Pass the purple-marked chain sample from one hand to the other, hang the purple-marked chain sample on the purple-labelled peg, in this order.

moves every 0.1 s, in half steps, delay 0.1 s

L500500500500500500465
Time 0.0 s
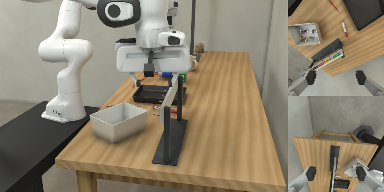C521 R506576471505600503401504514080e384513473 L518568606503600495577501564080e426524686

L498500498500496500500
L494502496500490502500
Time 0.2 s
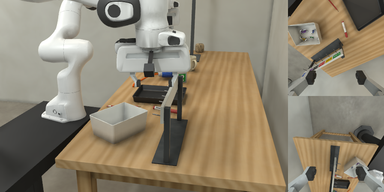C521 R506576471505600503401504514080e384513473 L518568606503600495577501564080e426524686

L488506492500480504500
L482510489498468506500
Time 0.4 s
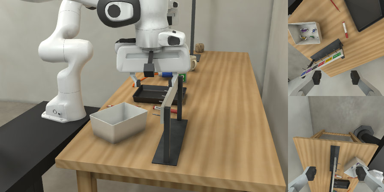C521 R506576471505600503401504514080e384513473 L517568605502600495573502569049e425524685

L475512483498458508500
L471516481498450510500
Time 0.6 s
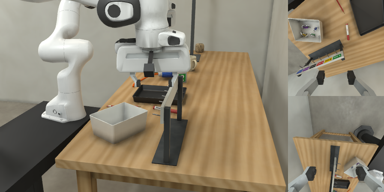C521 R506576471505600503401504514080e384513473 L515569604500600495562504578045e424522684

L467518477500446512500
L465520479500444512500
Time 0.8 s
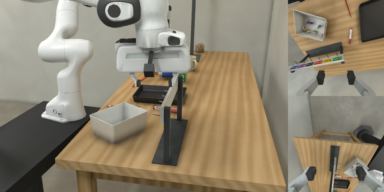C521 R506576471505600503401504514080e384513473 L512571601497600494545506589045e422521682

L467522479502444512500
L467524479502446512500
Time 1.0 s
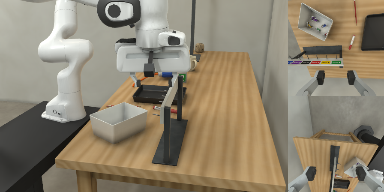C521 R506576471505600504401504514080e384513473 L509573599495600494529507595045e420519680

L467524477502446512500e488490486
L467526479504444512500e488492488
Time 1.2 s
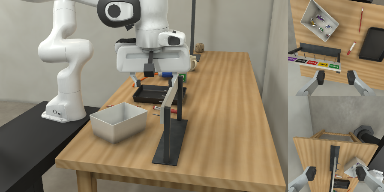C521 R506576471505600503401504514080e384513473 L505576596491599494503507600045e418517678

L467528479504446512500
L467530479504446512500
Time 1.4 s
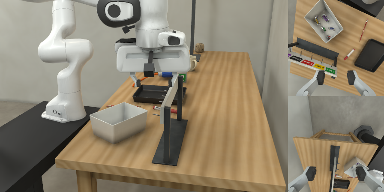C521 R506576471505600503401504514080e384513473 L501579594488599493481504598045e417516676

L467530479506446512500
L467532479508446512500
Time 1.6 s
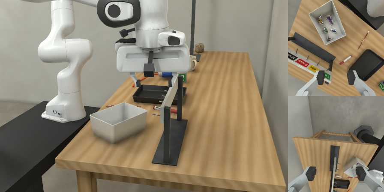C521 R506576471505600503401504514080e384513473 L498581592486599492465502594045e415515674

L467534479508446512500
L467536479508446512500
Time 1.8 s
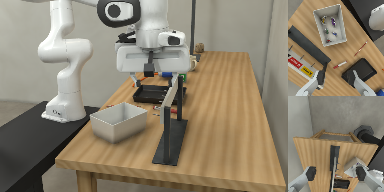C521 R506576471505600504401504514080e384513473 L494586589482598493442496581045e414513672

L469538479508446512500
L467540479510446514500
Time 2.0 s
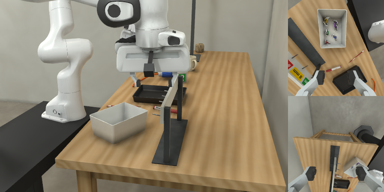C521 R506576471505600503401504514080e384513473 L490590587480598492426490567045e413512669

L467540479510446514500
L467542479510448514500
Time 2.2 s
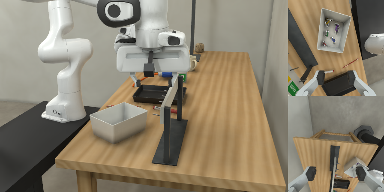C521 R506576471505600503401504514080e384513473 L487594585477597491414484549045e412511666

L467544479512448514500
L467546479514448514500
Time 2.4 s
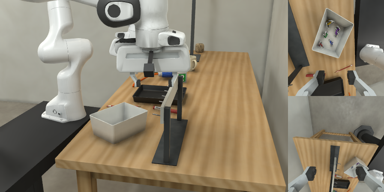C521 R506576471505600503401504514080e384513473 L483599582473596491407477530045e412510663

L467548477514448512500e507494476
L467548479514448512500
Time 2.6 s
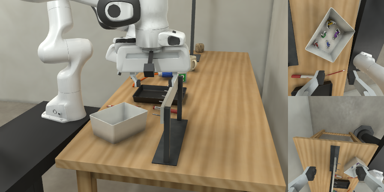C521 R506576471505600503401504514080e384513473 L480604580471595491405471509045e412509660

L467550479516448514500
L467552477516448514500
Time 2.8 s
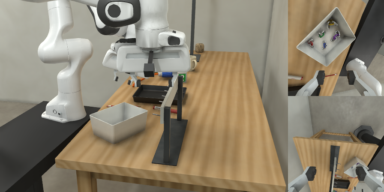C521 R506576471505600503401504514080e384513473 L476609578468594490406467487045e413508657

L467554479516448514500
L467554481516448514500
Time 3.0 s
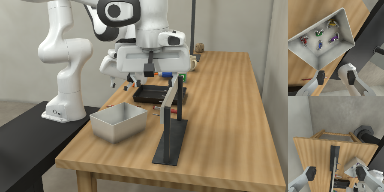C521 R506576471505600503401504514080e384513473 L472615575465593490413464467045e414507652

L467556479518450513500
L467558477520450513500
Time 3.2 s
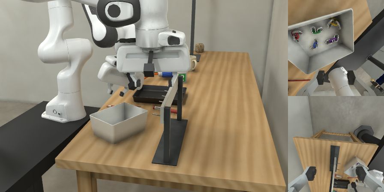C521 R506576471505600503401504514080e384513473 L469621573462592489424462447045e416507647

L469554481518454513500
L473548483516460512500
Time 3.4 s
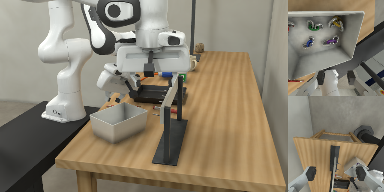C521 R506576471505600503401504514080e384513473 L466626571460591489434463434045e418506641

L482536487512470508500
L488524492508482504500
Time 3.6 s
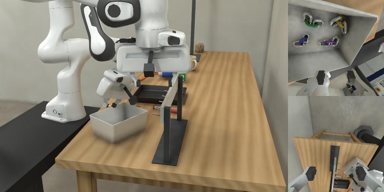C521 R506576471505600503401504514080e384513473 L463633569457590489450466420045e419506636

L494512496502490502500
hold
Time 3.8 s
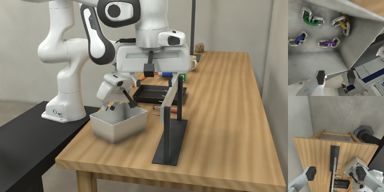C521 R506576471505600503401504514080e384513473 L462635568457590489455468417045e420507632

L500502500500500500500
hold
